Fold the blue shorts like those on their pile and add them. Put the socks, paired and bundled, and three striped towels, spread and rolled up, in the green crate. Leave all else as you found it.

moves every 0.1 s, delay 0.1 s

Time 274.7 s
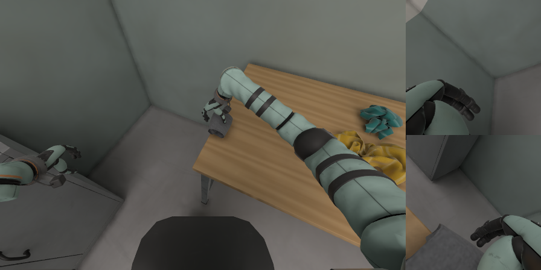C557 R512626353528595486414531540067t513500605i518579605m503579605e570585299 L400611299499600509523509403034t513484604i518437605m503438605e364544215 E500548

hold
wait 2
R501499498
hold
hold
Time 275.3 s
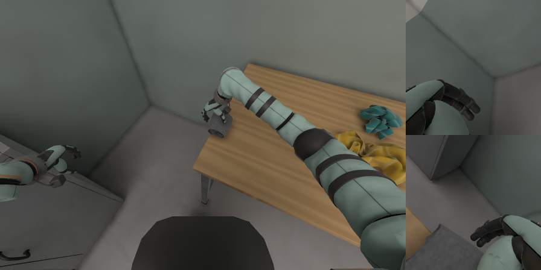C557 R512626353528595487414531540067t513500605i518579605m503579605e570585298 L400611299499600509523509403034t513484604i518437605m503438605e364544215 E500548

hold
R501499499501504501500t500504500i500496500m500496500
R501499499501508501500
R501498499502511501500m500496500e502506496
R501498499503514501500t500502500i500497500m500499500
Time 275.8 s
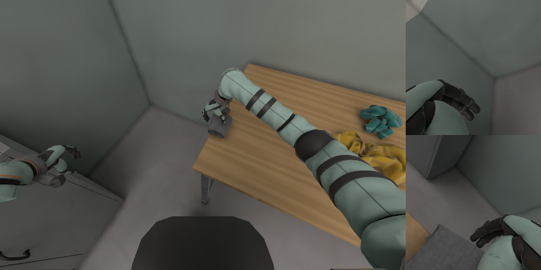C557 R512627353527595487415530544064t513501605i518577605m503577605e571586298 L400611299499600509523509403034t513484604i518437605m503438605e365544215 E500548

R501498499504516501500t500507500i500494500m500497500
R501498499504516502500t500501500i500498500m500499500
R502499499503516502500i500502500
R502499499503516501500m500501500
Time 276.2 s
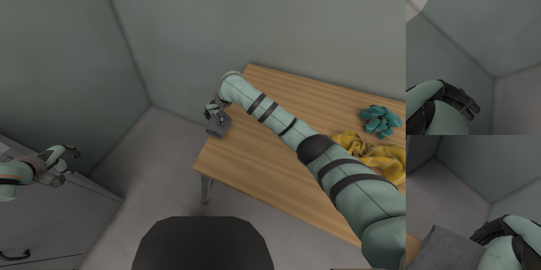C557 R511626353522597486428526565054t513506605i518571605m503574605e573588296 L400611299499600509523509403034t513484604i518437605m503438605e364544215 E500548

R501499499504516501500t500498499i500502500
R501499499504515501500
R501499498503515501500
R501498498503516501500t501499500
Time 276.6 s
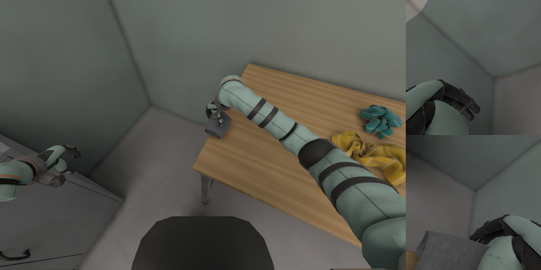C557 R512626353516598486446521582058t512504604i518574605m503575605e574590294 L400611299499600509523509403034t513484604i518437605m503438605e364544215 E500548

R501498498504516502500
R501499499504515502500
R501499499503516501500
R501499498503516501500t501501500
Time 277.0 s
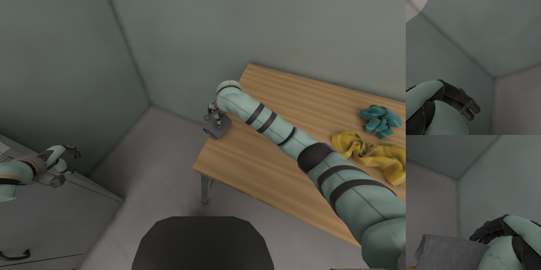C557 R512626353511599488467515593059t513503604i518574605m503575605e573593293 L400611299499600509523509403034t513484604i518437605m503438605e364544215 E500548

R501499498503515501500t501501501
R501498498503516501500
R501499498504516501500t501501501
R501499498504515501500
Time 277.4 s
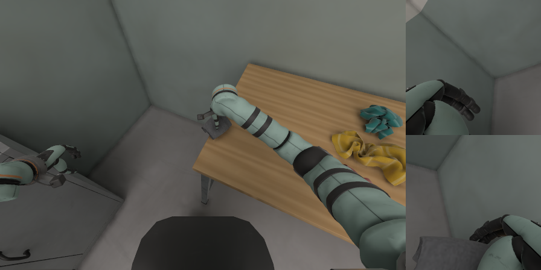C557 R512626352506599490491511599059t513503605i518574605m503575605e571595291 L400611299499600509523509403034t513484604i518437605m503438605e364544215 E500548

R501499498503516501500t500501500
R501499498503516501500t500502500i500497500m500499500
R501499498504516501500t500506500i500494500m500497500
R501499498504516501500t500507500i500494500
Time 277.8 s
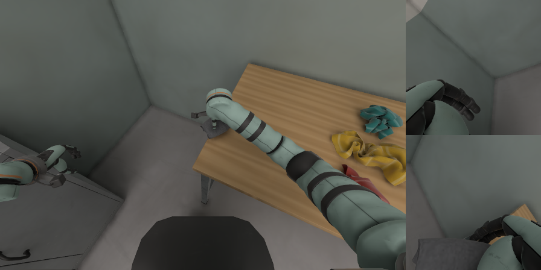C557 R512626352502600494515506599058t513504605i518574605m503575605e567599289 L400611299499600509523509403034t513484604i518437605m503438605e364544215 E500548

R501499498504515501500m500497500
R500499498503514501500i500497500m500496500
R499500496502510500500
R498501494501505500500i500498500m500497500
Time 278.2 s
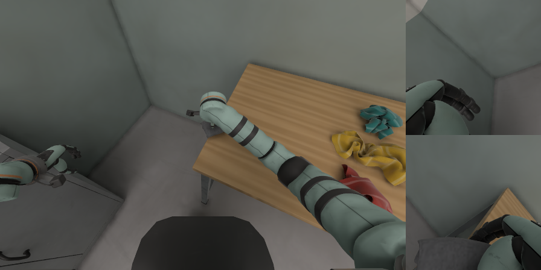C557 R511626352500600499537501593047t513510605i518568605m503571605e561602287 L400611299499600509523509403034t513484604i518437605m503438605e364544215 E500548

R498501492501502500500m500497500
R498501491i500498500
R497502491
R497503492m500498500
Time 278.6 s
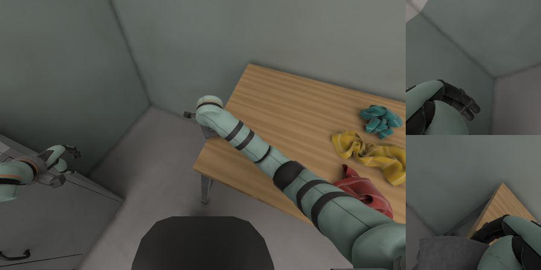C557 R510627349500600500542500591043t513512605i518566605m503568605e559604285 L400611299499600509523509403034t513484604i518437605m503438605e365544215 E500548

R497502492i500499500m500498500
R498502492i500499500m500498500e500502498
R498503491t500499500i500498500m500498500e500502498
R497504491t500499500
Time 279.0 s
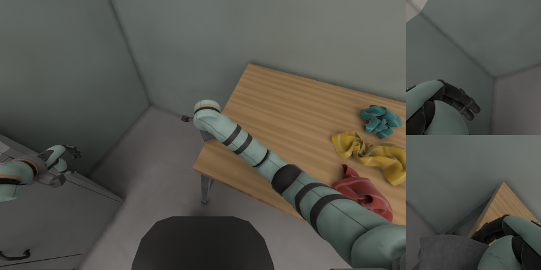C557 R509628346500600500542500591041t513513605i518565605m503567605e558606283 L400611299499600509523509403034t513484604i518437605m503438605e365544216 E500548

R497504491t500499500m500498500
R497504491t500499500m500498500
R498505493i500498500
R499505495m500498500
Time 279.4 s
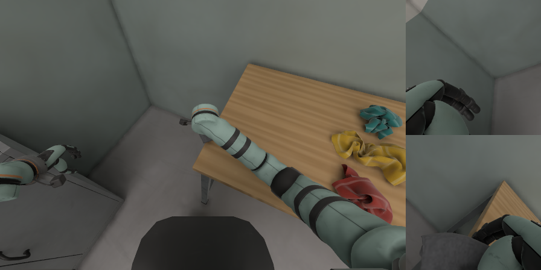C557 R507629343499600500542500591036t513516604i518564605m503566605e557607281 L400611299499600509523509403034t513484604i518437605m503438605e364544216 E500548

hold
Rt500496501i500498500m500497500
hold
hold
R503504496t500500501i500496499m500497499
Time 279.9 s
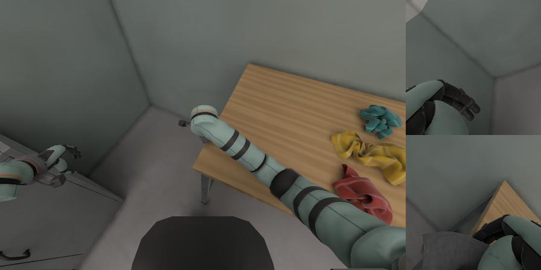C557 R507629342499600500542500591033t513518604i518563605m503564605e557608281 L400611299499600509523509403034t513484604i518437605m503438605e364544216 E500548

R506504494t500504500i500494499m500495499
R509503493500499499500t499504500i500494499
R512503492i500494500m500496500
R514504492500498499500i500496500m500497500
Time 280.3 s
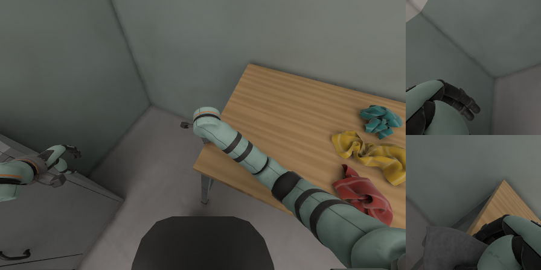C557 R509629340500600500541500591025t516522603i518558605m504561605e558609279 L400611299499600509523509403034t513484604i518437605m503438605e365544216 E500548

R514503492500496499500t497500500
R514504492500496499500t496499501i500498500
R513504493500496499500m500498500e518500497
R513503493500496499500t496498501i500499500
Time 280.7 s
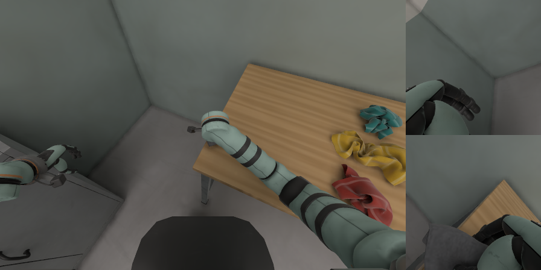C557 R514629337500600500537500593024t517522604i518557605m504560605e563611277 L400611299499600509523509403034t513484604i518437605m503438605e365544216 E500548

R513504493500496500500
R514504493500496500500m500498500
R514504493500495499500
R514504492500496499500
